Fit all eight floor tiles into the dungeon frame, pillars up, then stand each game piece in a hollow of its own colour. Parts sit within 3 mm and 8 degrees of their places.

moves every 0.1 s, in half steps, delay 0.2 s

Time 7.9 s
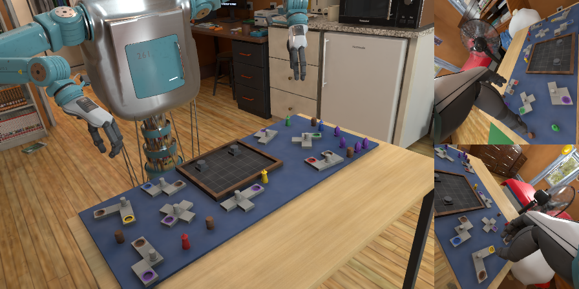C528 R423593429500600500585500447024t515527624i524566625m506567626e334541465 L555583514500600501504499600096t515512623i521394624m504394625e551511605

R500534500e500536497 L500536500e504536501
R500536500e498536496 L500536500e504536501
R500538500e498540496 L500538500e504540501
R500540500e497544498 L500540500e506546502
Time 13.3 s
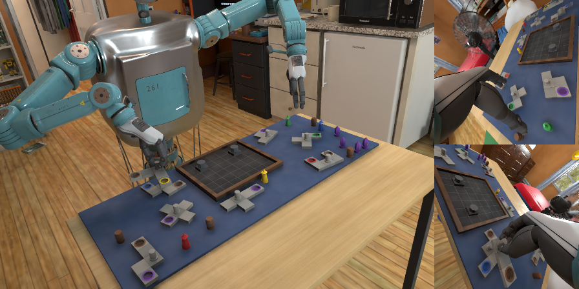C528 R448615450500600500589500454006t515537624i524559626m507557625e355583453 L555605514500600500504500600096t515512623i521394624m504394625e553536607

R592500580500492500500
R594500578500492500500
R594500581498492499500
R594500581498492499500e618506524
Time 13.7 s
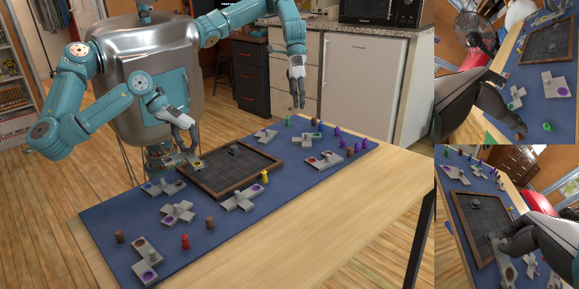C528 R468615467500600500591501459006t515537624i524559626m507557625e382592451 L555605514500600500504500600096t515512623i521394624m504394625e553536607

R594500581501492498500e612498532
R589502575501492498500
R578508566501492498500
R559516551
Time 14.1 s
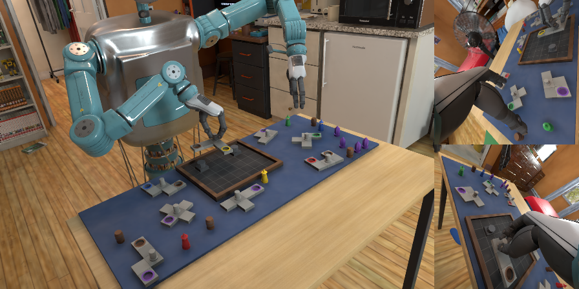C528 R488616484499600500593501464006t515537624i524559626m507557625e408594456 L555605514500600500504500600096t515512623i521394624m504394625e553536606

R538524532498496499500
R518524516
R506518505
R502510501501500498500
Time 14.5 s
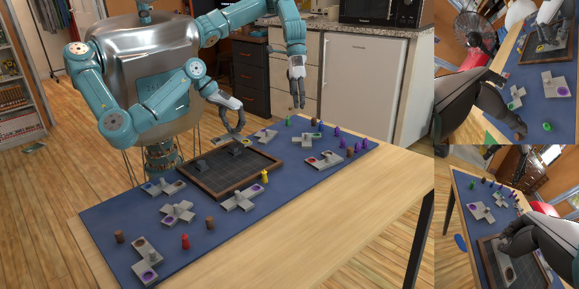C528 R501619495499600500595500468006t515537624i524559626m507557625e421595463 L555605514500600500504500600096t515512623i521394624m504394625e553536606

hold
hold
hold
hold
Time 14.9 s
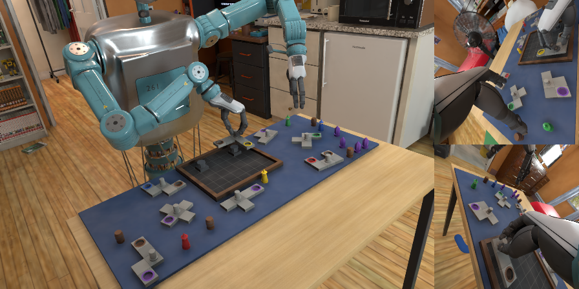C528 R502621496500600500595500469006t515537624i524559626m507557625e421596464 L555605514500600500504500600096t515512623i521394624m504394625e553536606

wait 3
R498502499
R497506500498496496500
R497510500498494493500
R494512501498494493500
R497510500498494496500
R498512499500496497500
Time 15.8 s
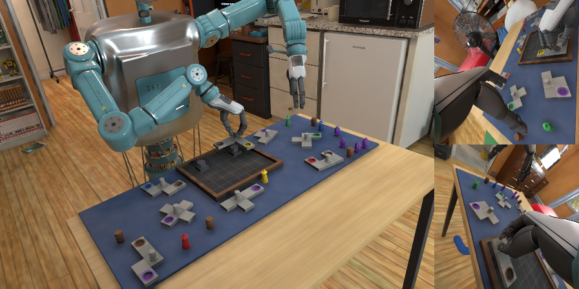C528 R502623496503600499596497471006t515537624i524559626m507557625e419597464 L555605514500600500504500600096t515512623i521394624m504394625e553536607

R500512500
R500512500
R500512500
R500512500
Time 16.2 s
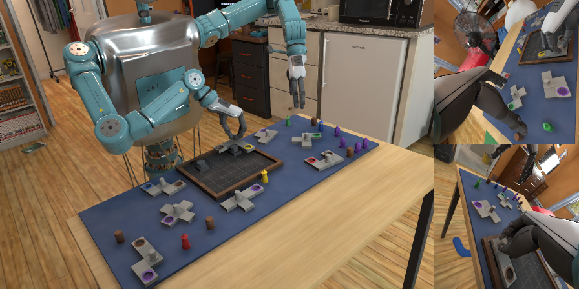C528 R501625496505600499596495474006t515537624i524559626m507557625e417599463 L555605514500600500504500600096t515512623i521394624m504394625e553536607

R500510500
R500510500t500507498i499494498
R500508500
R500506500
